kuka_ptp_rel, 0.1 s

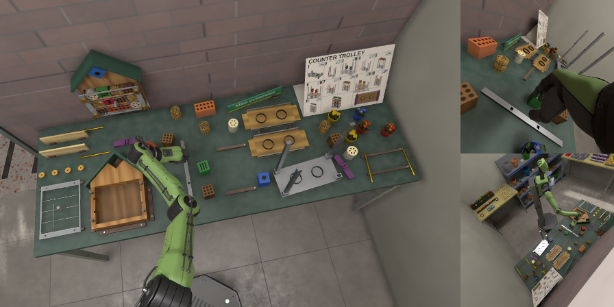R joints 23 45 62 -110 109, 370 -620 127, -9 -8 -99, -73 -67 12, 29, tips 15 25 124, 23 70 126, 6 69 125, -10 40 66. Torso joints 747. Base. Camera -59 -278 1381, 17 -34 -92, -90 -44 -1

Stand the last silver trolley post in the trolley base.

PTP_REL {A1 -0.61, A2 -0.64, A3 -1.40, A4 0.64, A5 1.72}
GRIP(29.7)
